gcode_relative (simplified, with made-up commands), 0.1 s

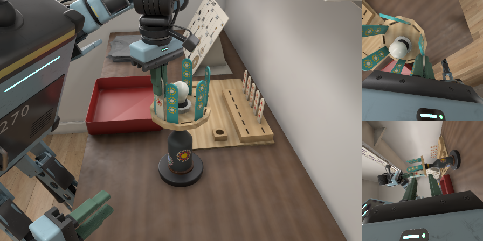R 434 -175 230, 28 96 -1, 0 -1 -100, 30. L 430 97 324, 0 0 -100, -42 -91 0, 3. Base. Camera 698 -452 695, -29 74 -61, 93 36 -1

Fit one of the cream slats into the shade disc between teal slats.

T2 G91 G1 X-0.1 Y0.0 Z-3.3 A0.0 B0.0 C0.0 S0.3
